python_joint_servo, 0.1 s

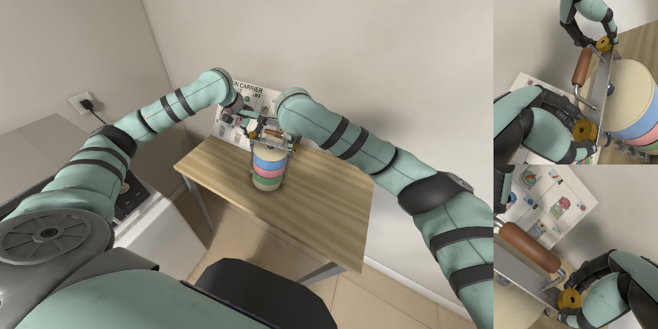R joints 77 17 -55 90 87 -136 136, 505 29 232, 1 0 -100, 97 -26 1, 21, tips 9 21 104, 20 53 105, 6 56 105. L joints 57 55 -38 100 101 -83 25, 519 173 231, 1 0 -100, -68 73 -1, 20, tips 14 -23 104, 20 -57 106, 4 -53 104. Torso joints 354. Base. Head 20 47. Camera 84 30 592, 61 23 -76, 34 -94 -1
right.servo_j([1.341, 0.299, -0.953, 1.569, 1.512, -2.382, 2.367])
right.gripper.move(0.021)
right.move_thumb(0.009, 0.021, 0.104)
right.move_index(0.020, 0.053, 0.105)
right.move_middle(0.006, 0.056, 0.105)
left.servo_j([0.997, 0.968, -0.664, 1.745, 1.766, -1.456, 0.441])
left.gripper.move(0.020)
left.move_thumb(0.014, -0.023, 0.104)
left.move_index(0.020, -0.057, 0.106)
left.move_middle(0.004, -0.053, 0.104)
torso.move(0.354)
base.move(0.000, 0.000, 0.000)
head.move(0.349, 0.824)

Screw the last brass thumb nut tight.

right.servo_j([1.339, 0.296, -0.958, 1.566, 1.512, -2.383, 2.375])
right.gripper.move(0.022)
right.move_thumb(0.009, 0.020, 0.104)
right.move_index(0.020, 0.054, 0.105)
right.move_middle(0.006, 0.057, 0.105)
left.servo_j([0.993, 0.968, -0.665, 1.746, 1.769, -1.456, 0.433])
left.gripper.move(0.022)
left.move_thumb(0.012, -0.022, 0.104)
left.move_index(0.021, -0.059, 0.106)
left.move_middle(0.006, -0.056, 0.104)
head.move(0.347, 0.823)
